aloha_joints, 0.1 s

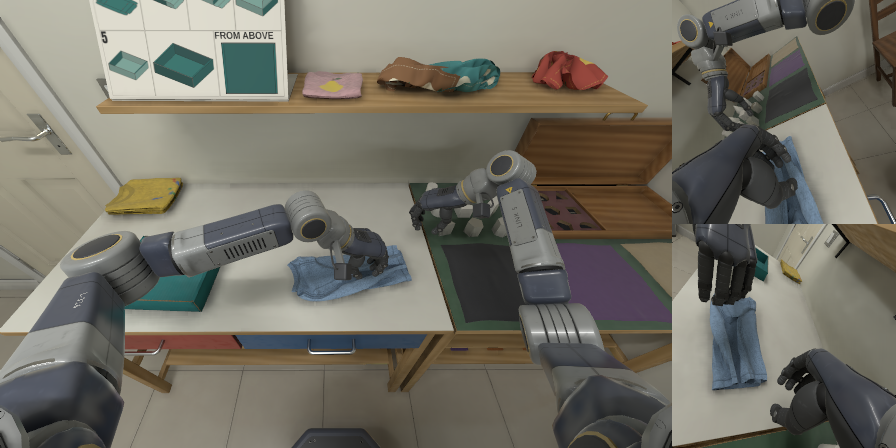R joints 33 57 -34 61 -118 91 122, 597 -244 933, 0 0 -100, 47 88 0, 28, tips 15 25 124, 21 68 125, 4 69 125, -13 69 122, -28 71 110. L joints 21 73 -87 91 75 -54 -4, 456 -72 933, 1 -3 -100, -31 95 -3, 23, tips 15 -28 124, 21 -66 125, 4 -66 125, -13 -66 122, -28 -68 109. Torso joints 584. Base. Head 0 46. Camera 115 -1 1446, 69 0 -72, 0 -100 0
[0.373, 1.271, -1.516, 1.589, 1.314, -0.949, -0.073, 0.24, 0.015, -0.028, 0.124, 0.021, -0.066, 0.125, 0.004, -0.066, 0.125, -0.013, -0.066, 0.122, -0.028, -0.068, 0.109, 0.577, 0.989, -0.594, 1.058, -2.054, 1.585, 2.137, 0.29, 0.015, 0.025, 0.124, 0.021, 0.068, 0.125, 0.004, 0.069, 0.125, -0.013, 0.069, 0.122, -0.028, 0.071, 0.110, 0.584, 0.000, 0.000, 0.000, -0.001, 0.799]

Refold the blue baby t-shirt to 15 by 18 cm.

[0.317, 1.271, -1.507, 1.525, 1.328, -0.950, -0.105, 0.24, 0.015, -0.027, 0.124, 0.021, -0.066, 0.125, 0.004, -0.066, 0.125, -0.013, -0.067, 0.122, -0.028, -0.068, 0.109, 0.562, 0.997, -0.595, 1.021, -2.037, 1.581, 2.090, 0.29, 0.015, 0.026, 0.124, 0.021, 0.068, 0.125, 0.004, 0.068, 0.125, -0.013, 0.068, 0.122, -0.028, 0.071, 0.110, 0.584, 0.000, 0.000, 0.000, -0.001, 0.797]
